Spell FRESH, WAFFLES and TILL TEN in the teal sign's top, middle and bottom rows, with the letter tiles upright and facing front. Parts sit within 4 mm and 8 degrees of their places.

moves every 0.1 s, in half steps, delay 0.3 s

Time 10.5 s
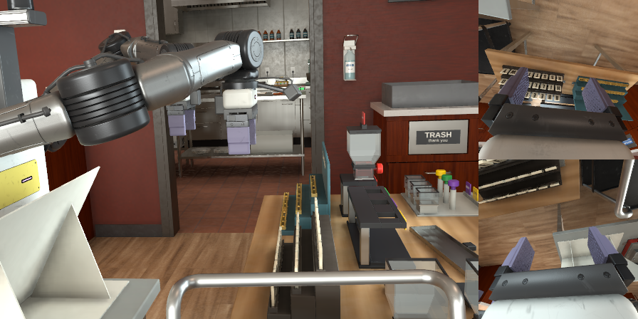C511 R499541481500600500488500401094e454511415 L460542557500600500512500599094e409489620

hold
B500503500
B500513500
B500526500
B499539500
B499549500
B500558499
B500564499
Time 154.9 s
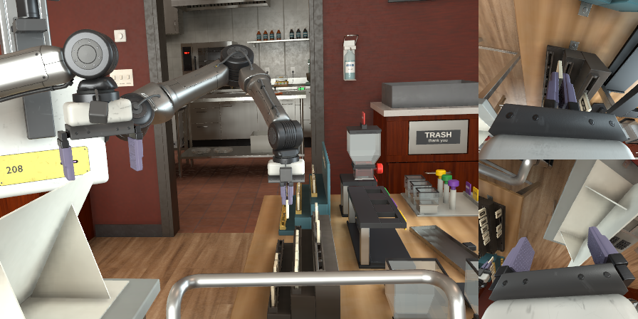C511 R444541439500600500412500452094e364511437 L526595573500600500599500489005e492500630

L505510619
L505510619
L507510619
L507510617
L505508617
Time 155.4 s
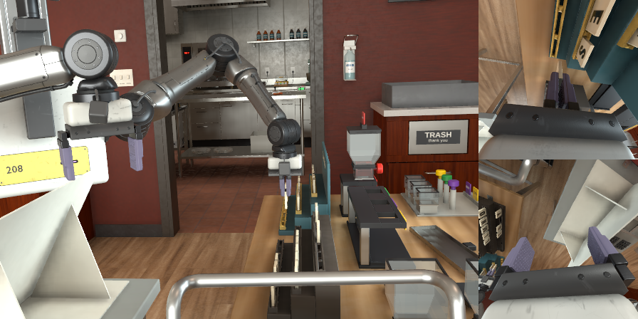C511 R444541439500600500412500452094e364511437 L527597604500600500599500489005e480494638

L505510619
L505510619
L507510619
L507510619
L505510619
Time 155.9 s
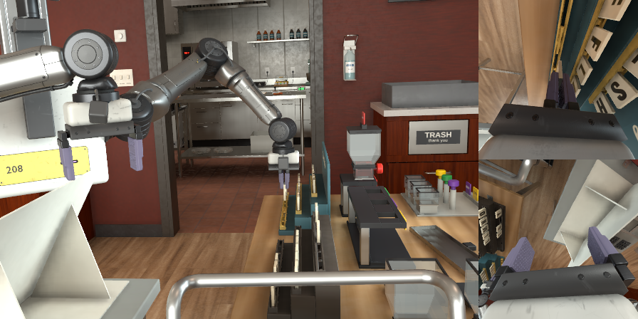C511 R444541439500600500412500452094e364511437 L528600635500600499599500489005e470498647

L505512611
L506516603
L507522583
L508526561
L510524535
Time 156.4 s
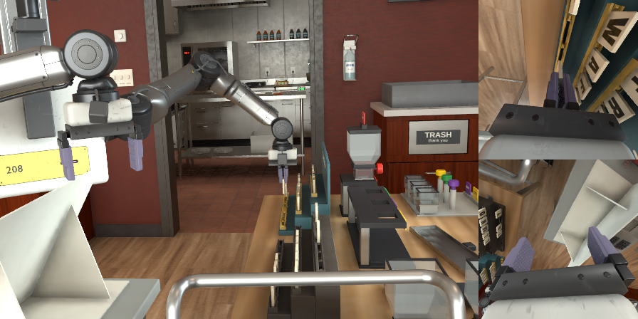C511 R444541439500600500412500452094e364511437 L529603662500600499599500489005e465506654

L509516515
L506510504
L502506500
L500504500
hold
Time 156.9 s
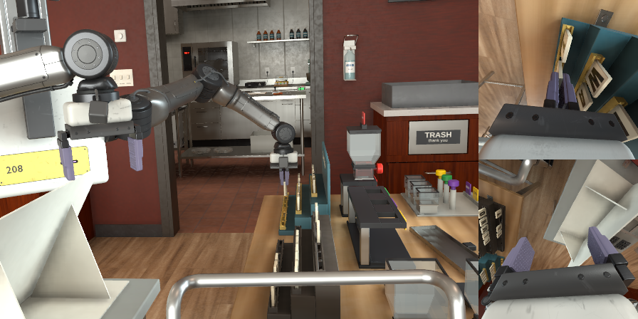C511 R444541439500600500412500452094e364511437 L531608673500600500599500489005e466516656

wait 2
L502502498
L502506498
L502510498
L502512500
L502512500
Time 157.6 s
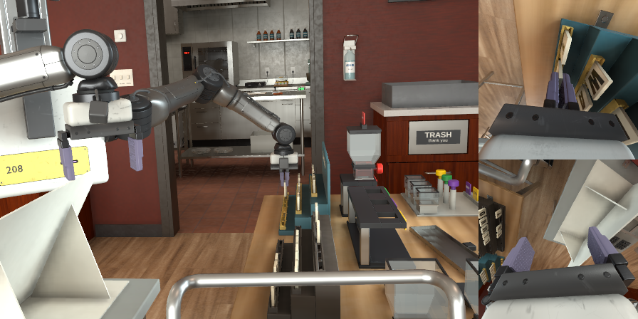C511 R444541439500600500412500452094e364511437 L531609673500600500599500489005e466517656

L500510500
L500510500
L500512500
L500510500
L500506500
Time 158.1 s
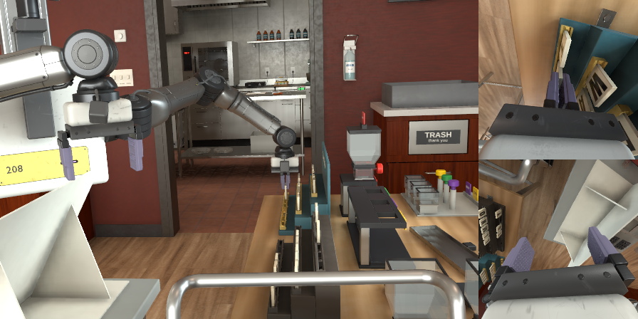C511 R444541439500600500412500452094e364511437 L532612673500600500599500489005e467518656

hold
hold
L500500500500500500513
hold
hold
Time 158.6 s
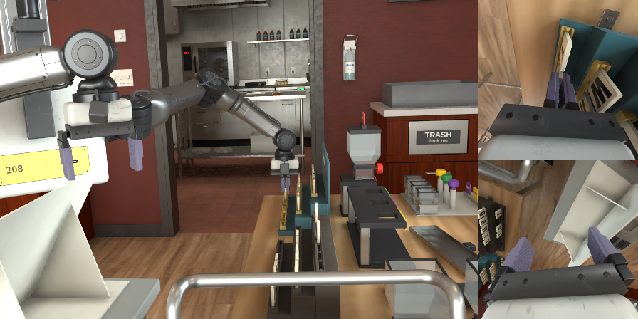C511 R444541439500600500412500452094e364511437 L532614673500600500599500489005e467520656

hold
hold
L500490500
L498476500
L494460500e488466499
L488452499
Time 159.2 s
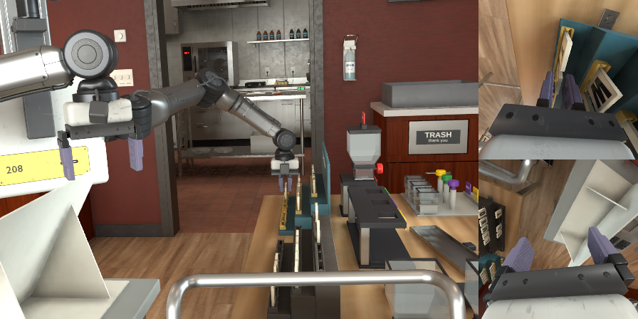C511 R444541439500600500412500452094e364511437 L532614673500600500599500489018e467519656

L483460483
L478476463
L482490435
L490494409
L497494390
